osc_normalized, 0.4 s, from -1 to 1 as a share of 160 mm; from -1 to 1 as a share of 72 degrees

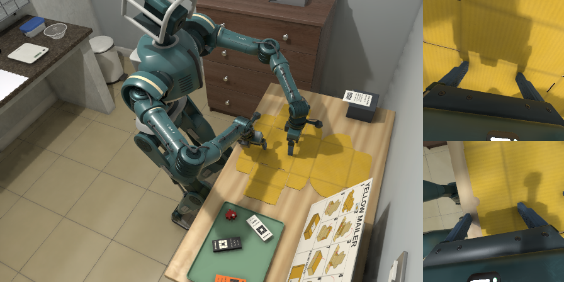R 390 -22 20, 5 39 -92, 100 2 7, 101. L 553 51 18, 0 5 -100, 1 -100 -5, 104. Base. Camera 726 -926 1153, -34 57 -75, 90 43 -8

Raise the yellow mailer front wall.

[-0.005, 0.003, -0.021, 0.000, 0.000, 0.000, -0.84, -0.004, -0.003, -0.009, 0.000, 0.000, 0.000, -0.91, 0.000, 0.000, 0.000]
